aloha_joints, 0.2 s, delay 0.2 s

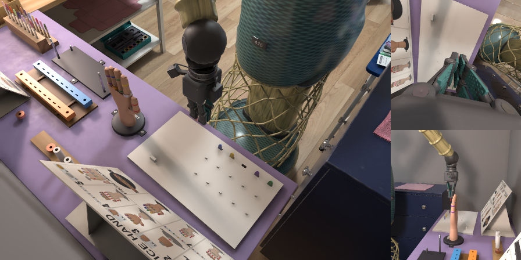R joints 148 7 44 114 -34 -51 148, 580 73 1015, 0 1 -100, -100 -3 0, 3. Torso joints 550. Camera 952 375 1628, -44 -37 -82, -67 74 2
[2.583, 0.120, 0.765, 1.991, -0.599, -0.887, 2.590, 0.03, 0.550]

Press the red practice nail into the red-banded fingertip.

[2.623, 0.272, 0.696, 1.978, -0.634, -0.999, 2.469, 0.00, 0.551]
